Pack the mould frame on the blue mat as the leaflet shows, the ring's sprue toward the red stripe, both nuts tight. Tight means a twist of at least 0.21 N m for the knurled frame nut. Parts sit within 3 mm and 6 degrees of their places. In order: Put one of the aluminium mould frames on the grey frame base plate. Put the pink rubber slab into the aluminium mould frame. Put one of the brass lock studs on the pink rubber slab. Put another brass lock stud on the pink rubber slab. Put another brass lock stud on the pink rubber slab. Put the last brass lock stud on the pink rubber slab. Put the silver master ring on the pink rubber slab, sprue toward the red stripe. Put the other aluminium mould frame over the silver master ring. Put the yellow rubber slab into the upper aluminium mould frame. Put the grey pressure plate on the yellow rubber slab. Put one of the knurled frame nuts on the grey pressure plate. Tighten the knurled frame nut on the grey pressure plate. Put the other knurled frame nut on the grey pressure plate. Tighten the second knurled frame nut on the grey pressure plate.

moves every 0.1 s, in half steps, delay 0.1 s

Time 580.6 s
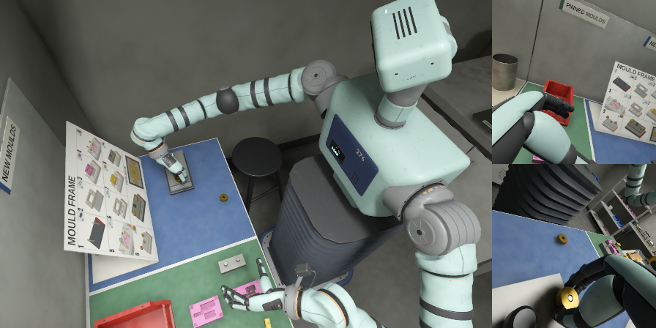C554 R451705382500600499583499444025t513520605i520558606m505559606e495654428 L507664290451544575579485560080t513510603i518411604m503411605e610670243

R502496502502488502500t500499500i500498499m500495500
R504498502504546502500t499504499i499495499m500499499
R504498504502582500500t499509498i499492498m500498498
R502498504500602500500t501513497i499492498m500496498
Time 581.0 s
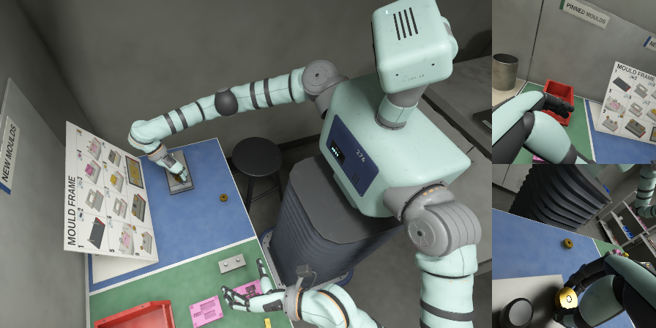C554 R451705381500600500580500441023t512520605i520556606m505556606e493653424 L507664289451544575579485560080t513510603i518411604m503411605e611670243

R502498504500610500500
R502498502500612500500t504513497i499492498m500495499
R502498502500612500500t505512497
R502498502498612502500e548516567
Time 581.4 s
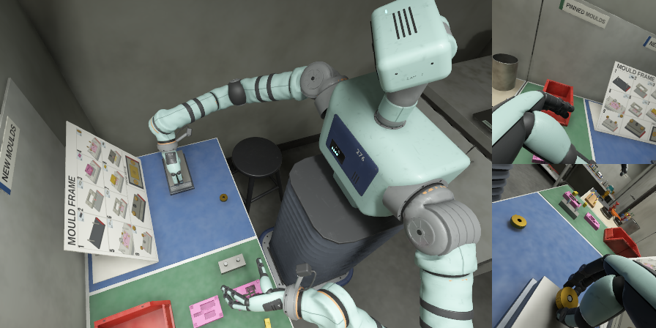C554 R451705382500600501511501401020t510522604i521556606m506556605e503659445 L507664290451544575579485560080t513510603i518411604m503411605e611670243

R504498500498612502500
R504498500498610500500e530514530
R504498500498610500500
R504498498500612502500
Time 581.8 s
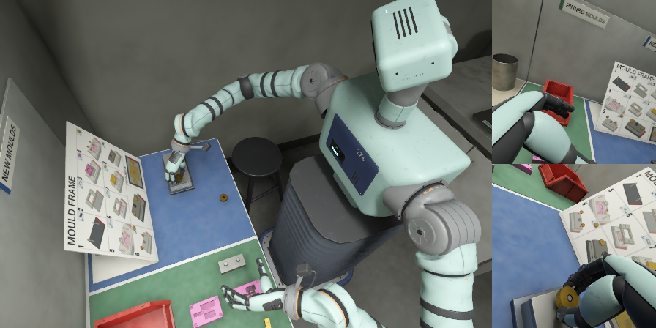C554 R451705382501600501434501425020t511523604i521556606m506555605e511662456 L507664290451544575579485560080t513510603i518411604m503411605e610670243

R504498498500612502500
R504496498500612502500t505511497e502558430
R502496498500612502500
R502496498502612502500
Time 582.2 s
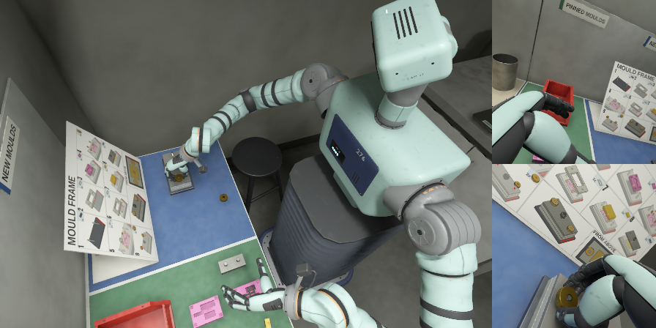C554 R451705382501600500400501499020t512523604i521556606m506555605e513671448 L507664290451544575579485560080t513510603i518411604m503411605e610670243

R500496496502612502500
R500494496502610504500
R500494498502596504500e534534342
R502496498502576502500t506514497
